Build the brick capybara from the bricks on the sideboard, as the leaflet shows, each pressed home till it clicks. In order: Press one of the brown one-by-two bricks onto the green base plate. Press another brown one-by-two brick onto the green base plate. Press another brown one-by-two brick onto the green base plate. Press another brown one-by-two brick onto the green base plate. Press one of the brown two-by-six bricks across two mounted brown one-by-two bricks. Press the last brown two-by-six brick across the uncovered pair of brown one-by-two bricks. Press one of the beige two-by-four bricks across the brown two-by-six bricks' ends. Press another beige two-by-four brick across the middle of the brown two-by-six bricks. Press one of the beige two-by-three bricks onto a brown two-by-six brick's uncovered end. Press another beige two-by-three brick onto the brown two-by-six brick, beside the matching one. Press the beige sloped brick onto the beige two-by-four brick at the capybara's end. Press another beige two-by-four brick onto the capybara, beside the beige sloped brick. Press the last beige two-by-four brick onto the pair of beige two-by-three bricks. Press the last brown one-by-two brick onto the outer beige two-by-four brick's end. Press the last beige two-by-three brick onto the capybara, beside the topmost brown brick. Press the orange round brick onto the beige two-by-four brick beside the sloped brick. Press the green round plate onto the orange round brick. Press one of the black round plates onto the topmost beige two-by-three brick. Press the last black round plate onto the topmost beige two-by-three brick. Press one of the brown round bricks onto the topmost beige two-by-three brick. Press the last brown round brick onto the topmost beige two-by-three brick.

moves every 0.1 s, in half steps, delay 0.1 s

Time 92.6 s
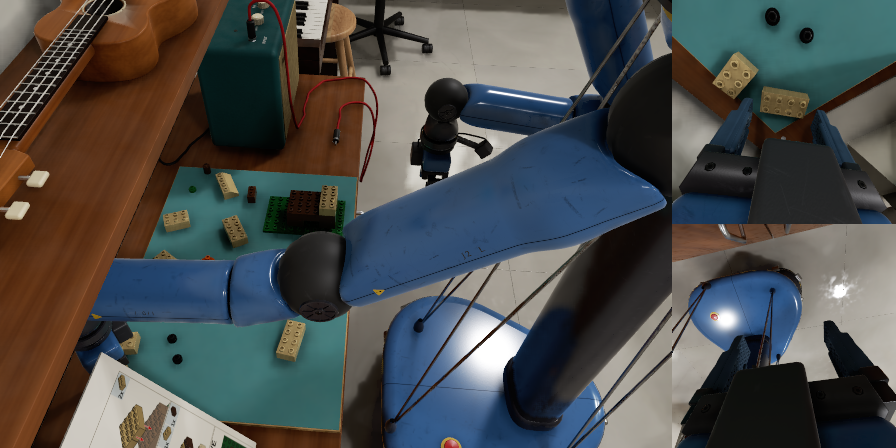C549 R555695442500600500507500600094e635638436 L424690338500600500561500421074e503619335

L502532502
L502530502
L500522500
L498514500
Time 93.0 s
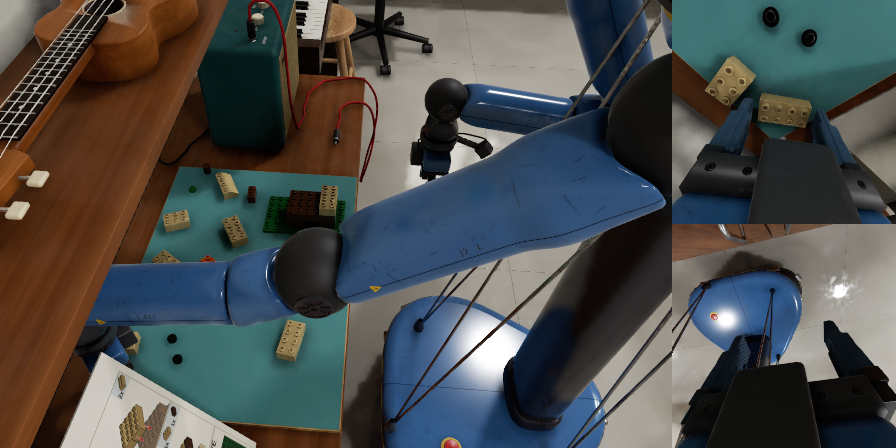C549 R555695442500600500507500600094e635638436 L424695339500600500561500421074e502617335

L500508500
L500506500
hold
hold
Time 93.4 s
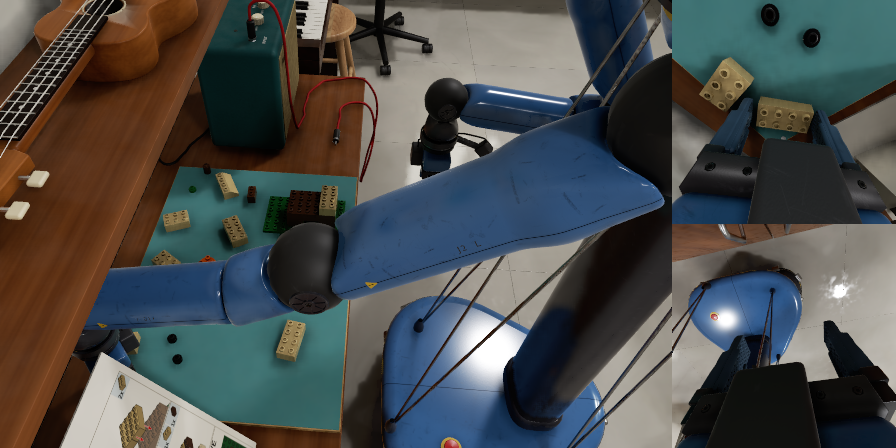C549 R555695442500600500507500600094e635638436 L424698339500600500561500421074e500615335

L500500500
hold
hold
L500498500500500500477
hold
L500500500
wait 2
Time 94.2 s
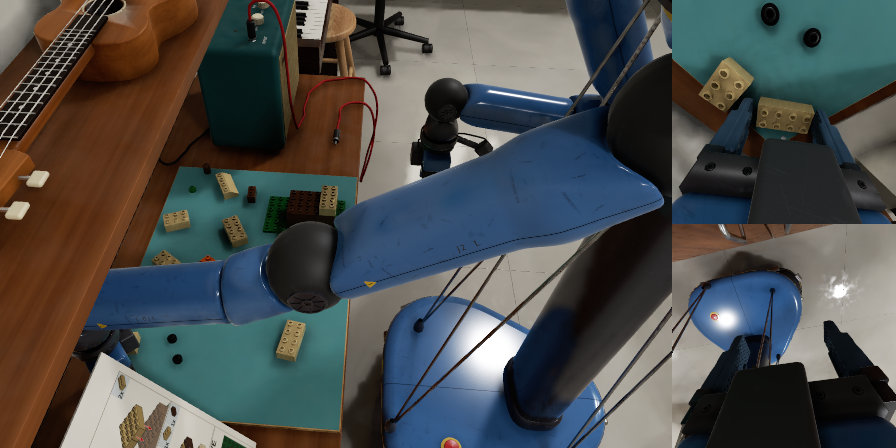C549 R555695442500600500507500600094e635638436 L424698339500600500561500421073e500615335

hold
hold
hold
L500480500
L502462500500498500500
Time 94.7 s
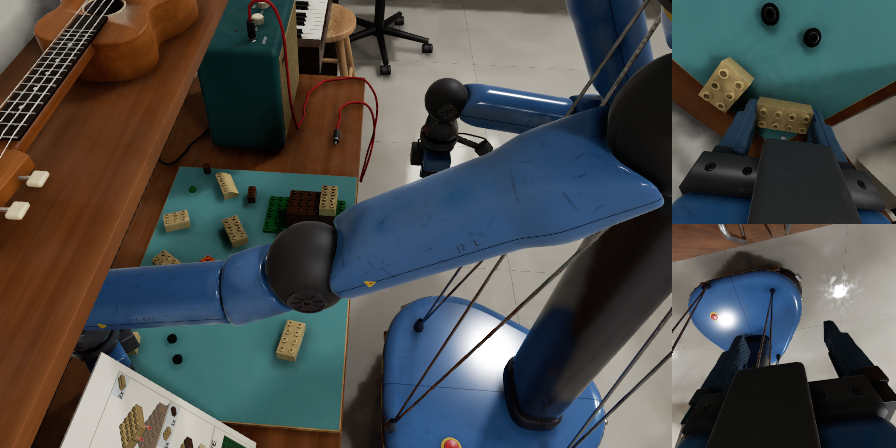C549 R555695442500600500507500600094e635638436 L424698339500600500561500421062e500615335

L509458509500492500500
L519460523500484500500
L538466546500464500500
L556472571500446498500
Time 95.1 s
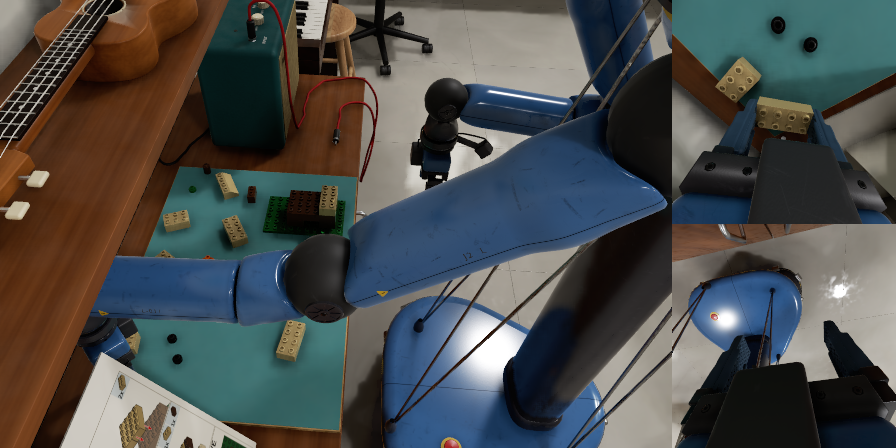C549 R555695442500600500507500600094e635638436 L427688342499600500569500427062e508625338

L571476590500432498500
L578478599500424498500
L582482603500422498500
L582484603500420498500
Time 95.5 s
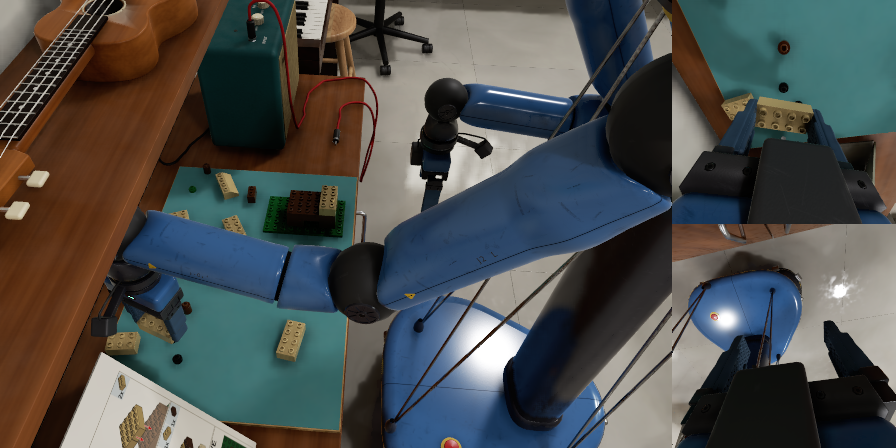C549 R555695442500600500507500600094e635638436 L440684359499600500594500465062e518633344

L582486603500420498500
L582486603502420498500
L582488603502420500500
L580490603500422498500
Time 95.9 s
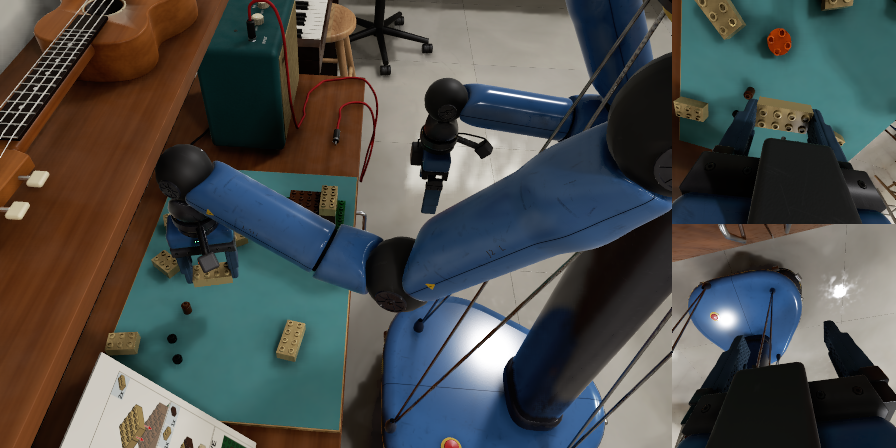C549 R555695442500600500507500600094e635638436 L458680381500600500597500524062e530640351

L579492605500422498500
L579494605500420498500
L581496603500420498500
L580498601502422500500
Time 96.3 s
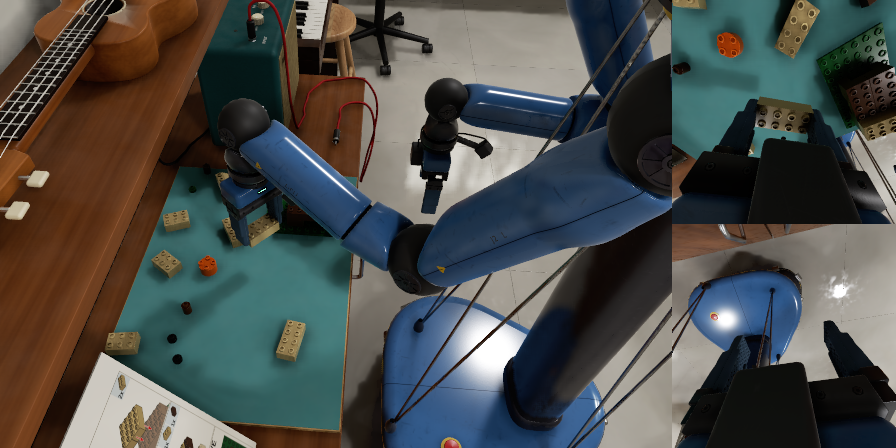C549 R555695442500600500507500600094e635638436 L475678404500600499566501575062e538641359

L573502594502428500500
L563506580502438500500
L544508555500458498500
L524510532500476498500
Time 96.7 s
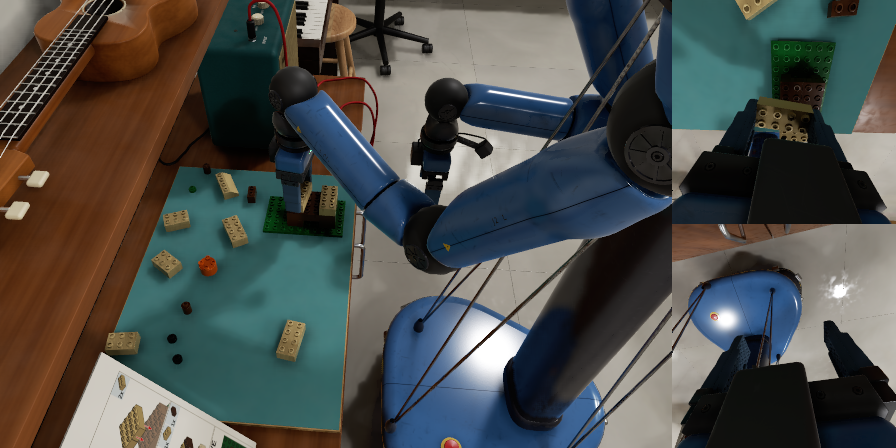C549 R555695442500600500507500600094e635638436 L491678424499600500518500598062e543641367

L510508514502488500500
hold
hold
hold
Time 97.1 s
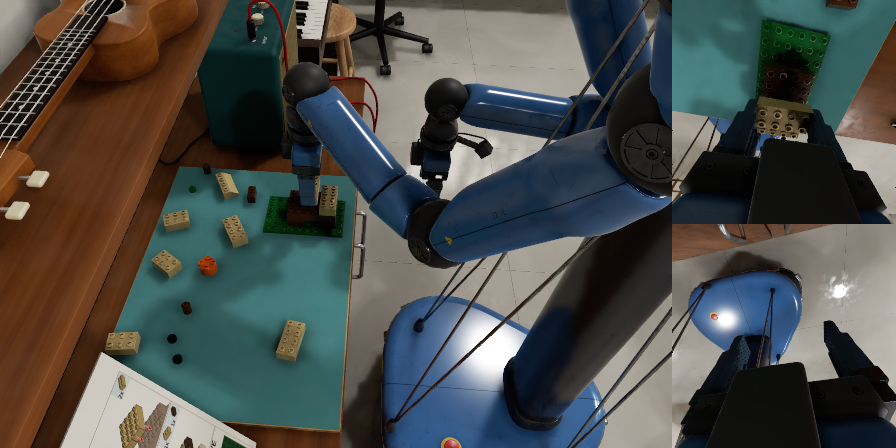C549 R555695442500600500507500600094e635638436 L495680429500600500506500600062e544641369

L500506500
L500512500
L502518500
L502522500
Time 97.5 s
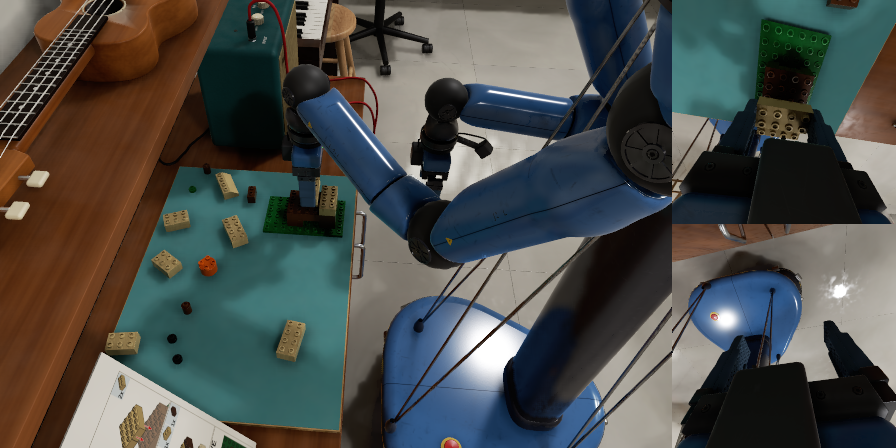C549 R555695442500600500507500600094e635638436 L495681429500600500506500600062e545641369

L502520498
L500516500
L500510500
L500506500
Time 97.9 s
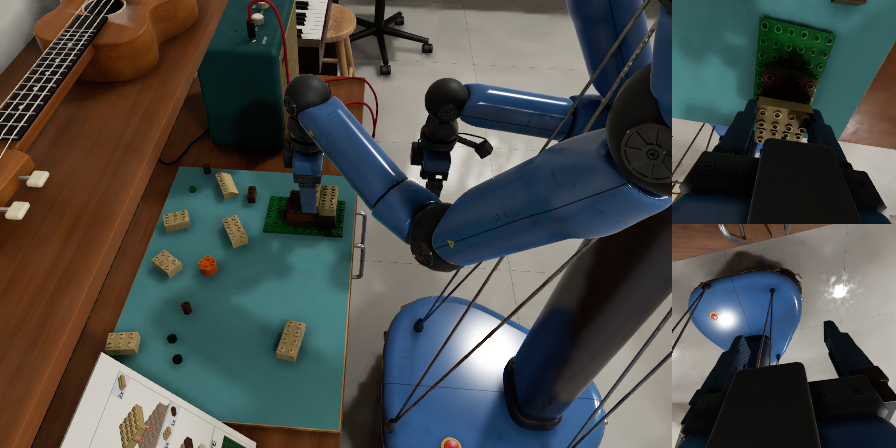C549 R555695442500600500507500600094e635638436 L495686429500600500506500600062e545641368

hold
hold
L504504499
L506504499
hold
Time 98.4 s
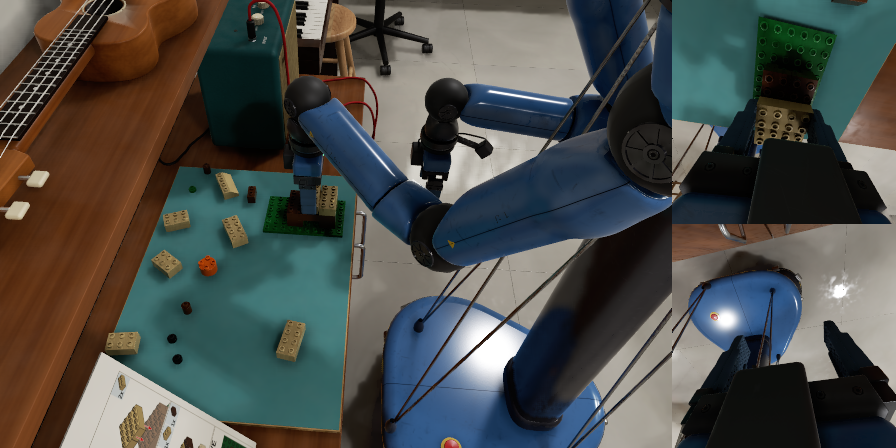C549 R555695442500600500507500600094e635638436 L495686429500600500506500600062e545641368

hold
hold
L502510500
L502518500
L500524500
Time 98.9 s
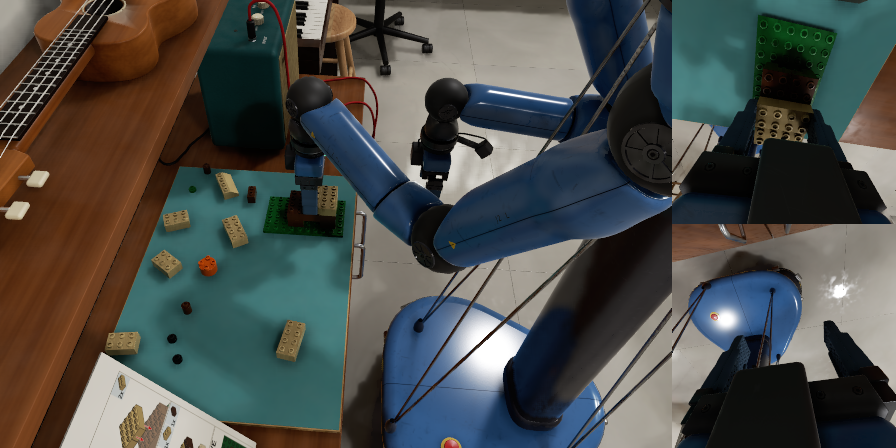C549 R555695442500600500507500600094e635637436 L495686428499600500506500600062e546642368

L500530500
L502526500
L502524498
L502514498
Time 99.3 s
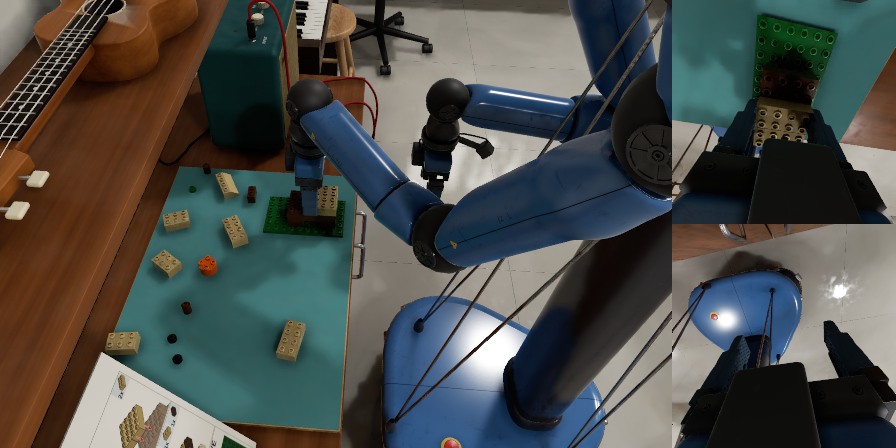C549 R556695442500600500507500600094e635637436 L495687428499600500506500600062e545641368

L502504498
L502502500
hold
hold
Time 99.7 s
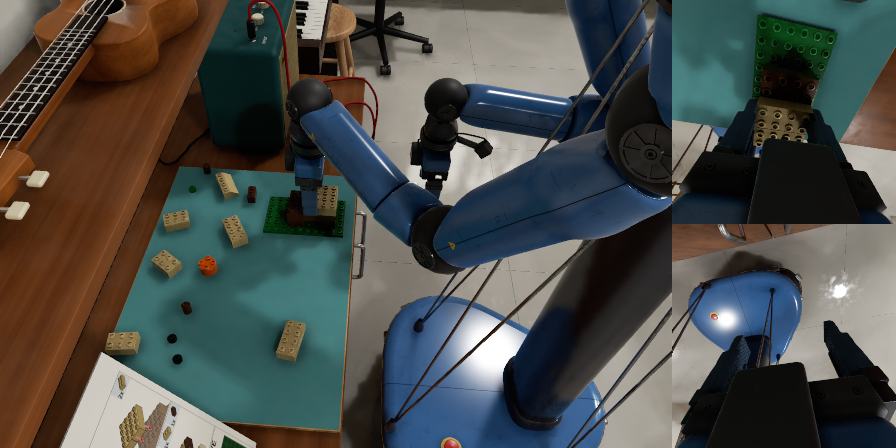C549 R555695442500600500507500600094e635638436 L495687429499600500506500600062e546642367

hold
L500500500498502498510
L500500500498502498508
L500500500500500500500
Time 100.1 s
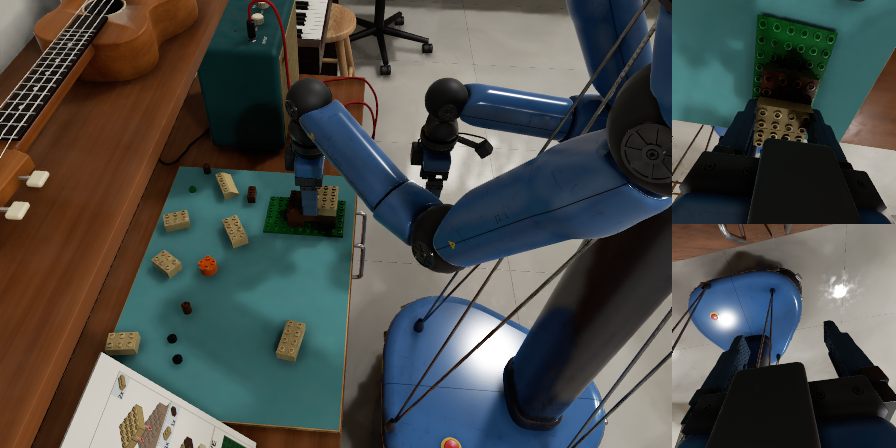C549 R555695442500600500507500600094e635638436 L495687428500600500507500600062e546642368

hold
L500498500
hold
hold
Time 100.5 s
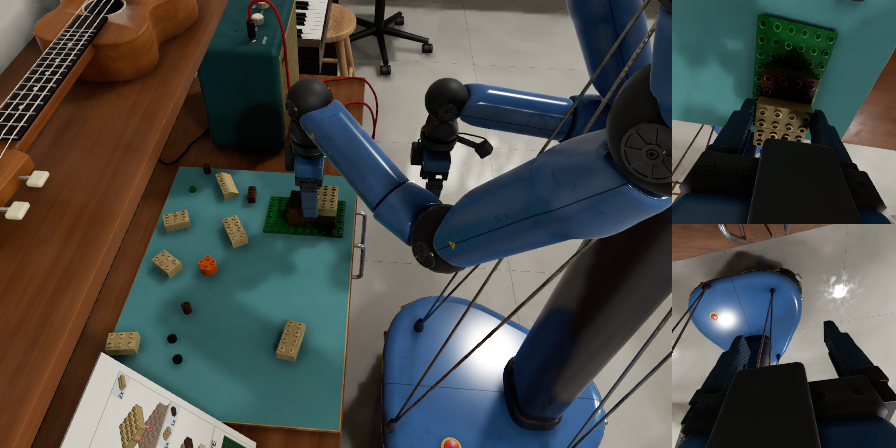C549 R555695442500600500507500600094e635638436 L496687428500600500507500600070e546642368

hold
L500480500
L500462498
L493462493
L481470481
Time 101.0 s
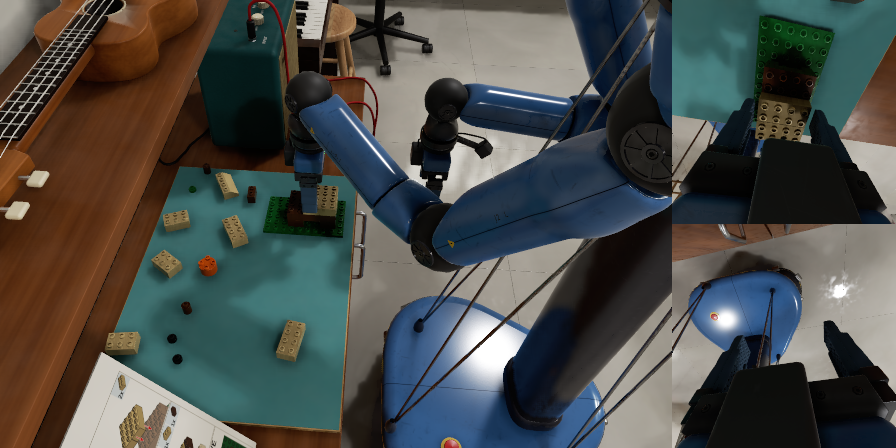C549 R555695442500600500507500600094e635638436 L495683428500600500507500600070e545641368

L459480461500500502500
L440490442
L426498428499500504500
L417504419499500506500
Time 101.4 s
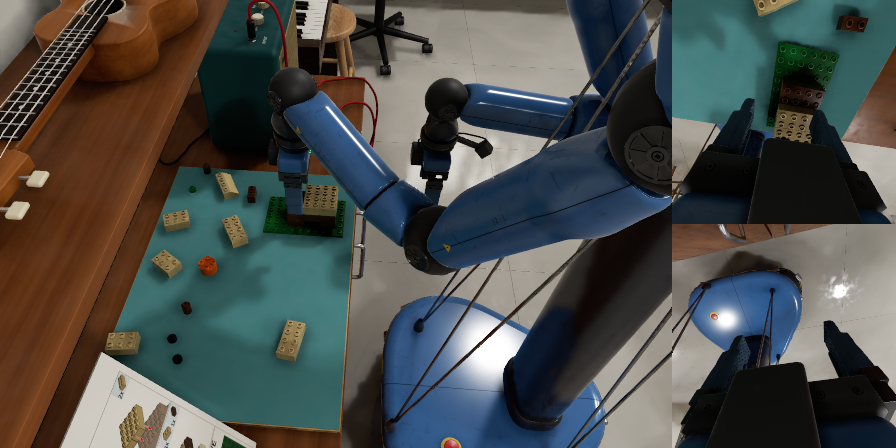C549 R555695442500600500507500600094e635638436 L487678420499600500507500600070e542641366

L416510416499500506500
L416512416499502504500
L415514418501502504500
L415516418501500506500
